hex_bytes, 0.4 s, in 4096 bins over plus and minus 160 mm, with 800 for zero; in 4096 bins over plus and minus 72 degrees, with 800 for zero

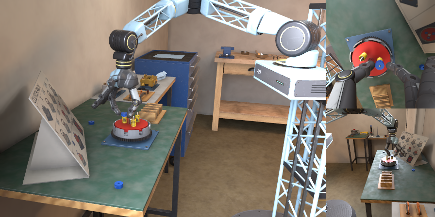R -146 388 1183, 0 100 1, -90 -1 43, 30, tips 0 -28 176, 30 122 159, 0 25 178, -30 125 157. Base. Camera 1353, 1 30 95, 100 -3 0

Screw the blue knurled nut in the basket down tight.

8047F6802800800824D0E8008177FD8008008008007F17FF800800800800800800
